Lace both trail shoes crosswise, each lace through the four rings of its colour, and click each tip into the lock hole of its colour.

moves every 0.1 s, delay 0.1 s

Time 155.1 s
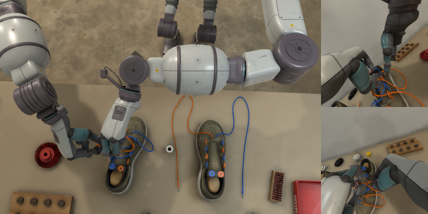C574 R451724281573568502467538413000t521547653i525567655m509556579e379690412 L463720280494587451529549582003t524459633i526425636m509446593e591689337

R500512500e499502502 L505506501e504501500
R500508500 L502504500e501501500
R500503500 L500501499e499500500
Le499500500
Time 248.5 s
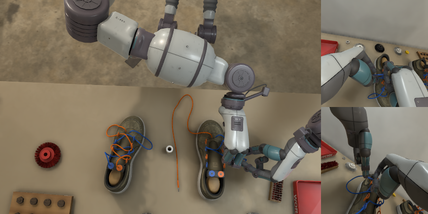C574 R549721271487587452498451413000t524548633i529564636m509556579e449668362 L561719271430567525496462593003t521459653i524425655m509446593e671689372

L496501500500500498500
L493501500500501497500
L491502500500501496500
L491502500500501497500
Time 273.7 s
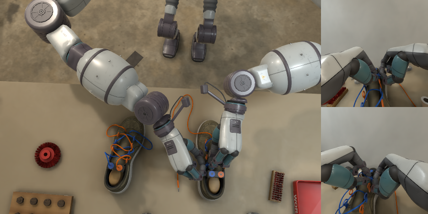C574 R532729265566570473496468405000t525548633i528566635m509554588e408703379 L536723268470576442488557581000t521453653i525434655m509444579e659693362

Ri501495497m500500497 Lt502503499i500501500
Rt501505498m500500497 Lt503503499i500501500
Rt501506497i501494497 Lt503504499
Rm500500497 Lt502506500
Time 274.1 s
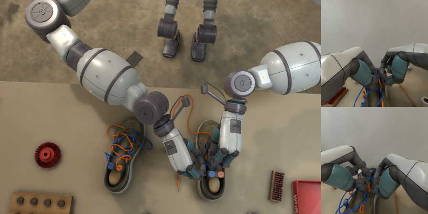C574 R532729265566570473496468405000t524549633i528565635m509555584e408703379 L536723268470576442488557581000t522458653i525434655m509444579e659693362

Rt501507496i501493496 Lt501510501
Lt500512502
Rt501508496i501492496m500501498 Lt500512501
hold
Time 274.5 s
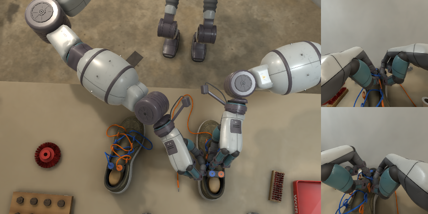C574 R532729265566570473496468405000t524549633i528565635m509555582e408703379 L537723268470576442488557581004t522464653i525434655m509444579e659693362

Lt501507501
Rt502509495i502492495m500500498 Lt503500501
Lt504495500
Lt504495500
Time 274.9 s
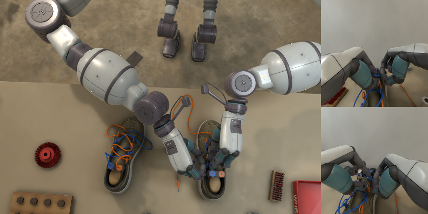C574 R532729265566570473496468405000t524548633i528565636m509556580e408703379 L537723268470576442488557581008t521468653i525434655m509444579e659693362

Lt504495500
Lt504495500
L499499501t504495500
L500498502t503497500
L501495504t503499501
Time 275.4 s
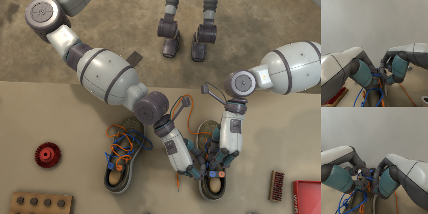C574 R532730265566570473496468405000t525548633i529565636m509555579e408703379 L537723268470576442489557581003t522463653i525434656m509444579e660693362

L503492506t502502501e503494503
R498499500500501502500 L504491508t502506501e506493505
R496499500500502504500 L505491509t500510501
R495499500501502506500 L505491507t498505500
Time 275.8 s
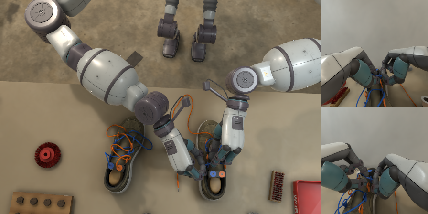C574 R531730265565571473496468405000t525548633i529565636m509555579e408702379 L538721271470576442489557581005t523464654i525434656m509444579e661691363

R493500500501503508500 L505492505t497499499
R492499500501504510500 L505493505t497495499
R492499500501504510500 L505493505
R494499500501503509500 L505493504
